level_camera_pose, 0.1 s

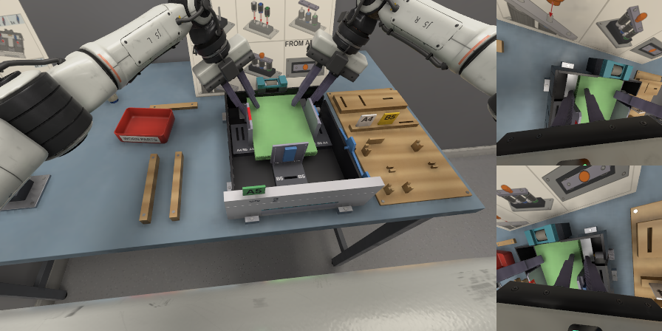R 145 405 477, -39 92 -5, 90 36 -25, 25. L 3 405 463, 41 91 3, 81 -38 43, 26. Base. Head -6 56. Camera 447, 0 83 56, 100 0 0
R536601369461592495590536475025 L501601366541591503581462543026 B500500500 E500500

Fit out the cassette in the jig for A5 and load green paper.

R534601369459591494589539475024 L503601366544590503580459544024
